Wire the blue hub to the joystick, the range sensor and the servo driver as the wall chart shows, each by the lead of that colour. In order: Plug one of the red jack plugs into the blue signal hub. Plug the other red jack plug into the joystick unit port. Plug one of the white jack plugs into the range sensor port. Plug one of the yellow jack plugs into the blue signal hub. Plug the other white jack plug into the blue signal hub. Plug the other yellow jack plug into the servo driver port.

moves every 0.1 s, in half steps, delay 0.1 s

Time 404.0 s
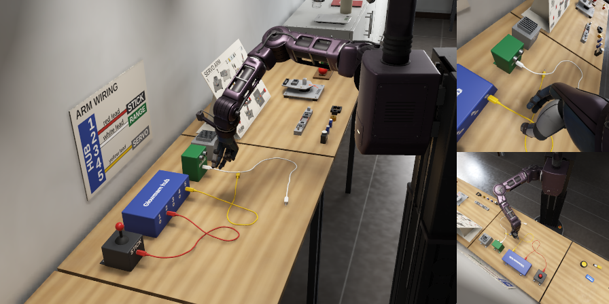C530 R483715603465585460535551578025t512520604i520558606m506558605r492534555l482533550e534631637

B511549529
B513557534
B513564538
B513566540
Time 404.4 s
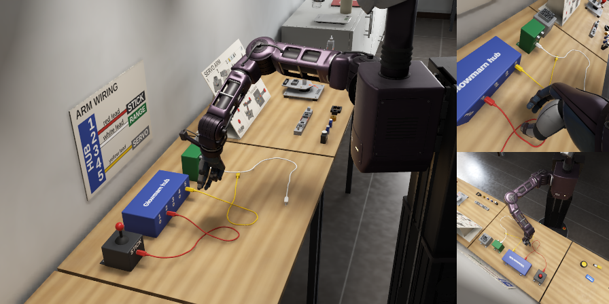C530 R472715571468585458529551581025t512520604i520558606m506558605r492534555l482533550e522630613

B513566539
B513562537
B512556534
B510546528
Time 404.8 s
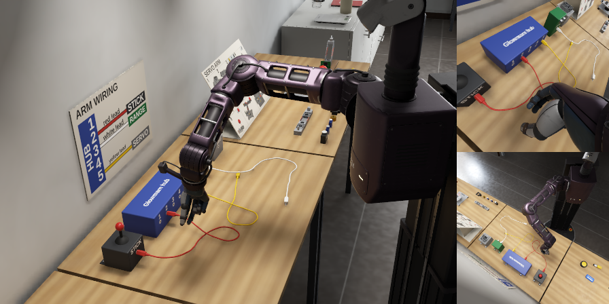C530 R464715534473585455521551584025t512520604i520558606m506558605r492534555l482533550e508630577

B507535521
B505522513
hold
hold
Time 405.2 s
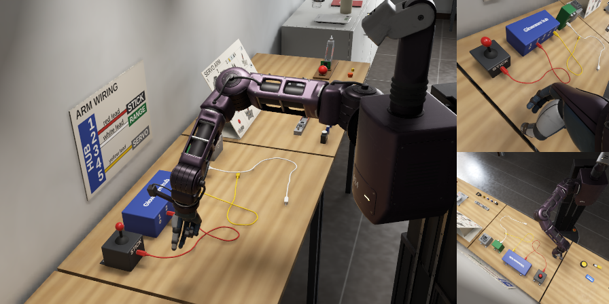C530 R461715510475585454515551585025t512520604i520558606m506558605r492534555l482533550e502630556

hold
hold
hold
hold
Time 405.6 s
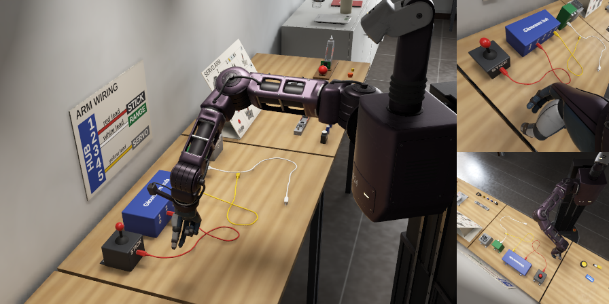C530 R460715511475585453515551585025t512520604i520558606m506558605r492534555l482533550e501631556

hold
hold
hold
hold
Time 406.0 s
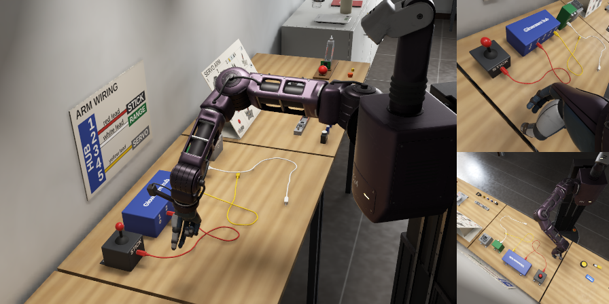C530 R460715510476585453515551585025t512520604i520558606m506558605r492534555l482533550e501631556

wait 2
R504500496499500499500
R510504488494504497500
R519510476487506493500
R531516463480510488500
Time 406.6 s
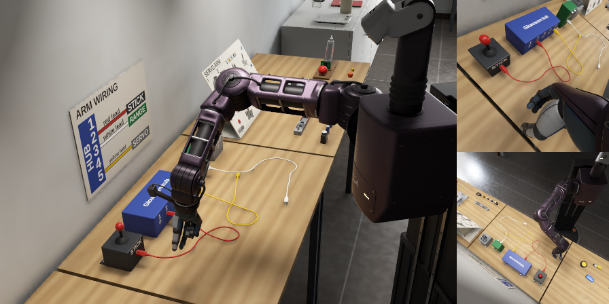C530 R461715510476585452516552584025t512520604i520558606m506558605r492534555l482533550e501631556

R538518450474514484500e505530509
R545520440468518478500e506544506
R551518432464524474500e510550510
R557512426458528471500e512554510
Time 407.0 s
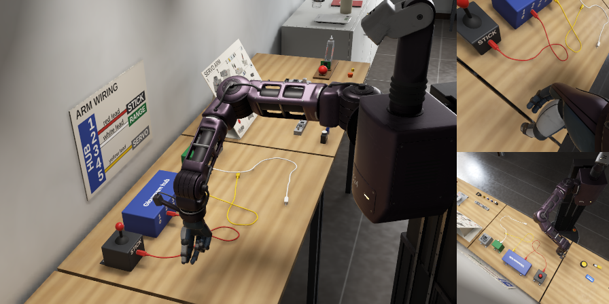C530 R469719499481577439532564570025t512520604i520558606m506558605r492534555l482533550e502637556

R560506418453534465500e518556516
R560496415449538461500e522564515
R553486416446544455500e528566518
R544476422443550452500e533568521
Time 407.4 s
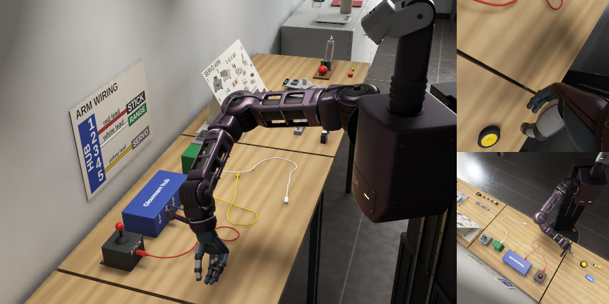C530 R479720485481563424558569543025t512520604i520558606m506558605r492534555l482533550e505647558

R534466432442556448500e542570524
R521456444441560443500e550572527
R505448462442564439500e557568528
R486446483442568436500e564566530
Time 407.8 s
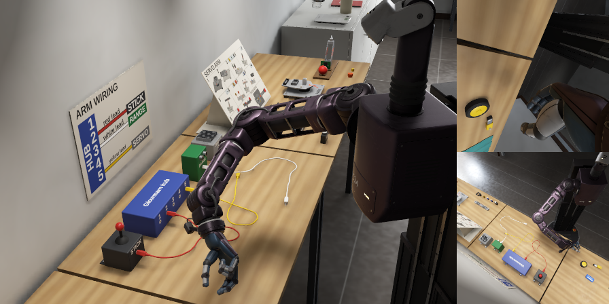C530 R485713471469540414586550492025t512520604i520558606m506558605r492534555l482533550e512660562

R469446508444572432500e573564533
R454454536444576429500e578558536
R445462564445578428500e585550537
R437472590448578428500e588542537
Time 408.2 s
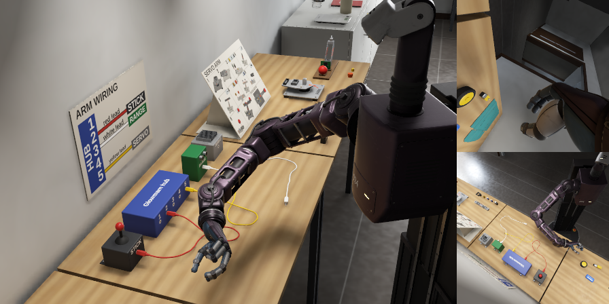C530 R478702473441529425577490437025t513520604i520558606m506558605r492534555l482533550e524672568

R434484616448580431500
R430498638451584434500
R432516661456590440500
R441536678465594445500
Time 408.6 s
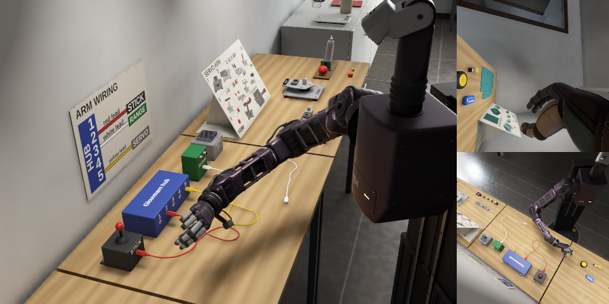C530 R464700497423541451520442421025t513520604i520558606m506558605r492534555l482533550e541679575

R458562697476598448500
R488586710487596446500
R523604718493592440500e596520497
R559608712496584438500e595518490
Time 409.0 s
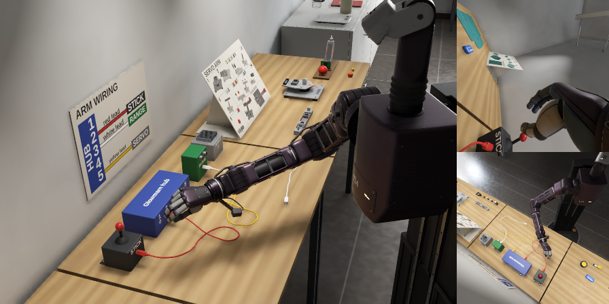C530 R457713537425565493451437440025t513520604i520558606m506558605r492534555l482533550e559683578

R591604697494574436500e595518484
R616588677489564439500e590512484
R632572653483554444500e584508481
R640556629477544450500e580504479
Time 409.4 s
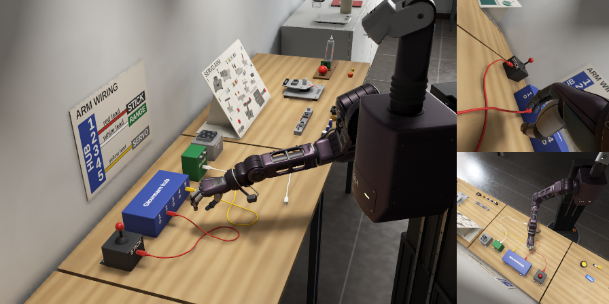C530 R476733575460590515409464478025t513520604i520558606m506558605r492534555l482533550e577685577

R642540605476536457500e574500479
R638524584474528464500e568496482
R634510568472522471500e564490483
R625498553474518478500e558488483
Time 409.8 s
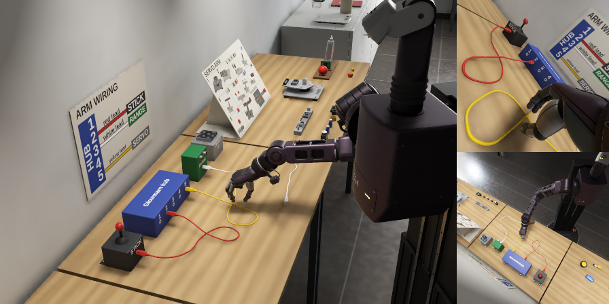C530 R504740595489599505401488503025t513520604i520558606m506558605r492534555l482533550e592685574

R615488542475514485500e554484484
R602480532479510490500e548484487
R588474526482506495500e541484491
R574472520483504497500e536484491
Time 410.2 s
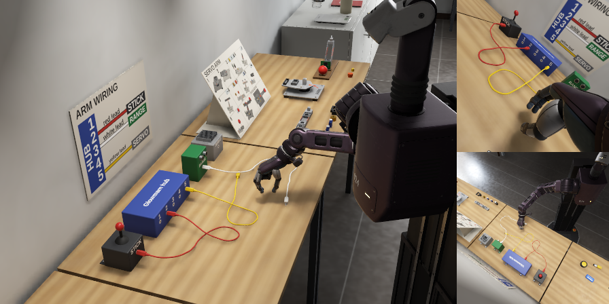C530 R526737603497599489401499513025t513520604i520558606m506558605r492534555l482533550e603682571

R562472516487502498500e528486492
R548476510492502500500
R534482506493502501500
R523488503
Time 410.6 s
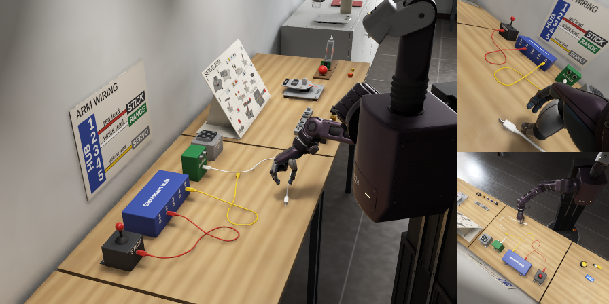C530 R538732606497598481401500515025t513520604i520558606m506558605r492534555l482533550e609679569

R510492502
hold
hold
hold
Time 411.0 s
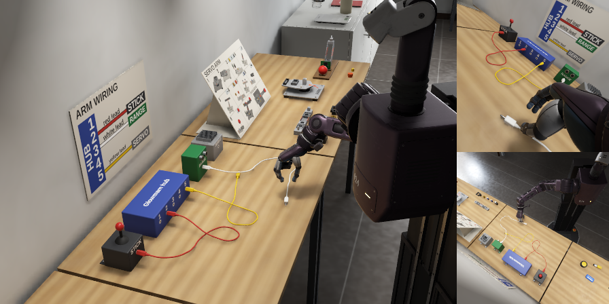C530 R540731607497598480401500515025t513520604i520558606m506558605r492534555l482533550e611678568

hold
hold
R497500497
R496500496
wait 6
R496522484
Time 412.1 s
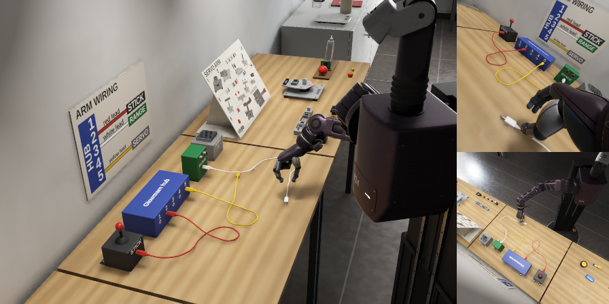C530 R539731607497598480401500515025t513520604i520558606m506558605r492534555l482533550e611678568

R492548472
R492566469
R496566479
R499550490500502500500
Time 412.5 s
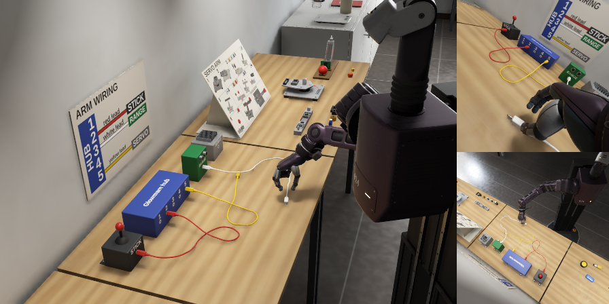C530 R539737604497598480401500515025t513520604i520558606m506558605r492534555l482533550e610682566

R499534496
R499518499
R497510497
hold
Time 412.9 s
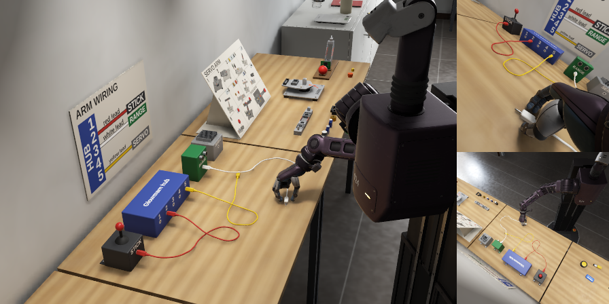C530 R539746602497598479401500516025t513520604i520558606m506558605r492534555l482533550e607685564

hold
Rt500505500i500494500m500495500
hold
Rt500505500i500494500
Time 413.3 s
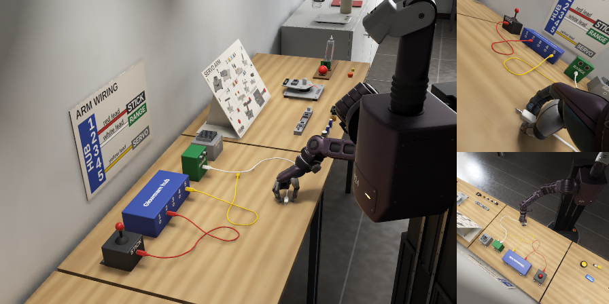C530 R538747602497598479401500516020t513523604i520555606m506556605r492534555l482533550e607685564

Rt500504500i500493500m500495500
Rt500504500i500494500m500495500
Rt500504500i500493499m500495500
Rt500499500i499498499m500495500
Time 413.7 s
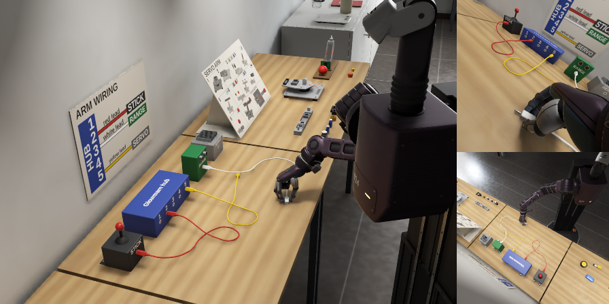C530 R538747602497598479401500516011t513526605i521549606m506550605r492534555l482533550e607685564

Rt501505498i499496498m499499499
Rt501512496i498494498m499497498r500500499l500500498
Rt502518494i498492497m499496497r500500498l501500498
R499498499m500495497
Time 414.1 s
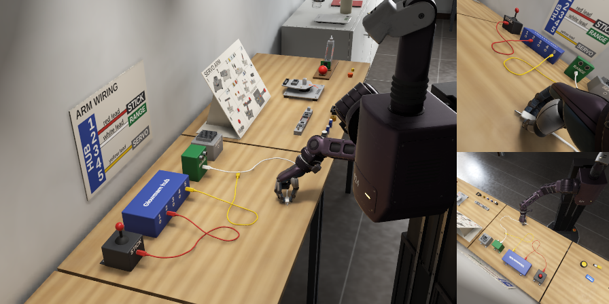C530 R539747602497598479401500516009t512527604i520548606m505549605r492534555l482533549e607685564

R499488499i498491497m500494497r500500498l501500498
R499474499t502515495r500500498
R499454499r500500498l500500498
R497444497
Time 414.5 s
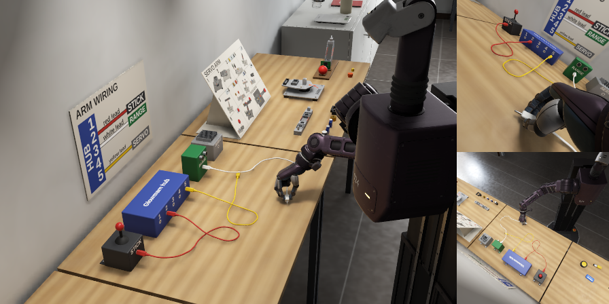C530 R539744602497598480401500516008t512527604i520547606m505549604r492534552l483533547e608685564

R499456499r500500498l500500498
hold
hold
R497500497r500501498l500501498
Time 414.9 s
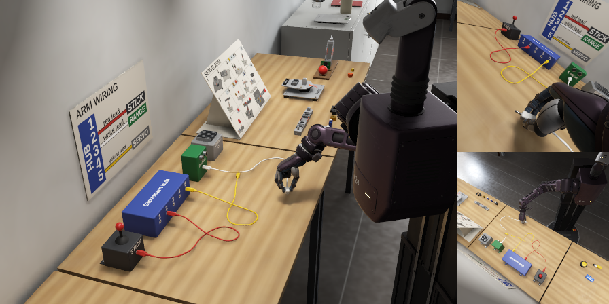C530 R539737602497598480401500516008t512527604i520547606m505549604r492534550l482533545e611681565

hold
R487488493500506500500
R468470489500518500500
R440454480500534500500r500501499l500501499
R413448467500550500500e475530488
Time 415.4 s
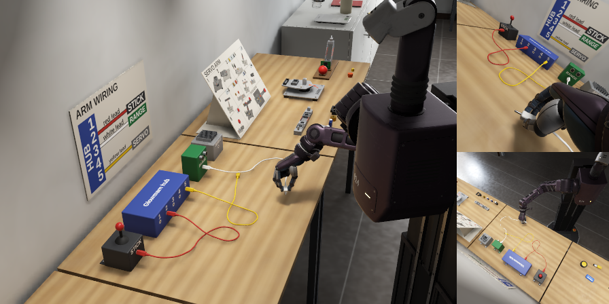C530 R536735601496598479402500520008t512527604i520547606m505549604r492535548l482534543e611681565

R396452458499562499500e447554476
R389462453499572496500e416572467
R392472456495576491500e394564479
R398484459489576488500e388540504
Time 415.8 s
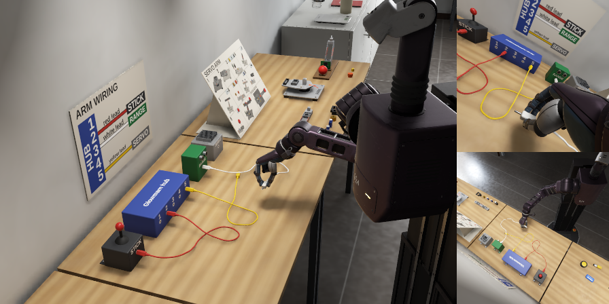C530 R518726594490598481417502555008t512527604i520547606m506549604r492536547l482535543e602690561

R405492467485572487500e402488563
R414500471482566487500e418418631
R427508476480562488500e410370658
R434518477475566488500e388366629
